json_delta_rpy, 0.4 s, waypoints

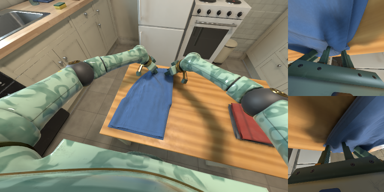R 694 -57 20, 43 38 -82, -68 74 -1, 37. L 695 46 20, 42 -38 -83, 69 73 1, 36. Base. Camera 175 14 500, 52 11 -85, 20 -98 0

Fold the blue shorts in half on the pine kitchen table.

{"right": {"position": {"x": -0.1, "y": 2.7, "z": -4.6}, "rotation": {"roll": -0.1, "pitch": 0.5, "yaw": 0.0}, "grip": 0.30}, "left": {"position": {"x": -1.3, "y": -3.3, "z": -4.6}, "rotation": {"roll": 0.1, "pitch": 0.4, "yaw": 0.0}, "grip": 0.29}, "base": {"forward": 0.0, "left": 0.1, "turn_left": 0.0}}
